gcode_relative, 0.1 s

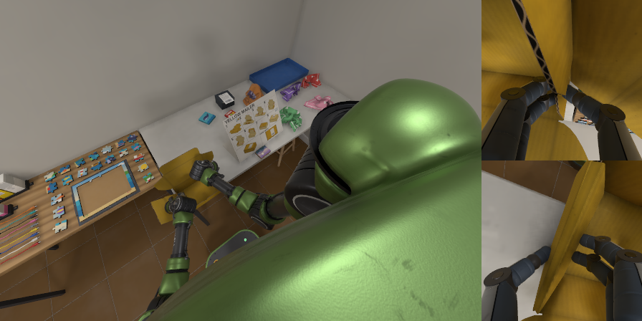R 498 -144 39, 2 2 -100, -43 90 1, 28, tips 0 -21 143, 12 30 147, -12 19 145. L 509 70 48, 58 -19 -79, 14 98 -13, 0, tips 0 7 143, 12 -8 146, -12 -5 147. Base. Camera 81 -38 926, 41 -30 -86, -59 -80 0

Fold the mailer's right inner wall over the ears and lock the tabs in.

T1 G91 G1 X3.2 Y0.3 Z6.4 A0.0 B0.0 C-3.9 S13.8
T1 M100 (thumb) 0.0 -9.5 3.6
T1 M100 (index) 0.0 13.6 4.0
T1 M100 (middle) 0.0 7.3 2.3
